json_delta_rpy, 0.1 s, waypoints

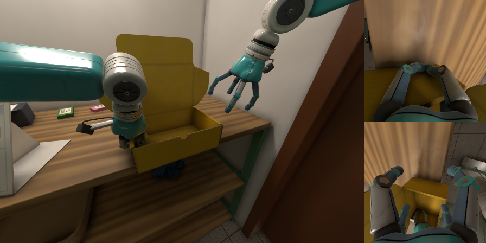R 484 -272 985, 32 18 -93, -81 57 -17, 110, tips 0 -62 123, 62 0 123, 0 61 123, -61 0 123. L 497 45 876, 42 16 -89, 35 88 32, 9, tips 0 7 123, 9 0 122, 0 -16 123, -23 0 124. Base. Head -16 28. Camera 162 -25 1102, 85 -24 -46, -27 -96 0

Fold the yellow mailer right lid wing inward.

{"right": {"position": {"x": -0.1, "y": -40.9, "z": 0.3}, "rotation": {"roll": 1.4, "pitch": -0.6, "yaw": 10.8}, "grip": 0.88, "thumb": {"thumb_x": 0.0, "thumb_y": -0.1, "thumb_z": 0.0}, "index": {"index_x": 0.8, "index_y": 0.0, "index_z": -0.6}, "middle": {"middle_x": 0.0, "middle_y": 0.7, "middle_z": 0.1}, "ring": {"ring_x": 0.0, "ring_y": 0.0, "ring_z": -0.1}}, "left": {"position": {"x": -1.6, "y": 2.5, "z": -18.8}, "rotation": {"roll": 0.6, "pitch": -1.8, "yaw": -0.2}, "grip": 0.00, "thumb": {"thumb_x": 1.0, "thumb_y": -5.5, "thumb_z": -2.8}, "index": {"index_x": -5.8, "index_y": 0.0, "index_z": -2.7}, "middle": {"middle_x": 0.0, "middle_y": 8.1, "middle_z": -3.4}, "ring": {"ring_x": 11.0, "ring_y": 0.0, "ring_z": -4.1}}, "base": {"forward": -0.1, "left": 0.0, "turn_left": 0.0}, "head": {"pan": -0.6, "tilt": -0.2}}
